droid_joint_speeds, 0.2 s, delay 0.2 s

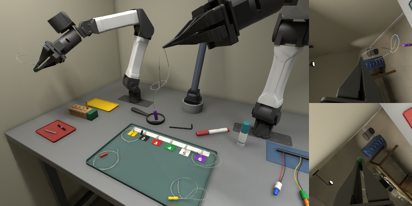R joints -33 -19 119 20 69 -74, 402 -498 235, 87 -15 -47, -33 53 -78, 7. L joints 19 -4 84 33 66 67, 426 63 365, 66 -66 -37, -10 41 -91, 0. Camera 751 217 422, -77 -44 -46, -49 87 -1

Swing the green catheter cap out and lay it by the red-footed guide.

[0.00, 0.00, 0.00, 0.00, 0.00, 0.00, 0.95, 0.00, 0.00, 0.00, 0.00, 0.00, 0.00, 1.00]
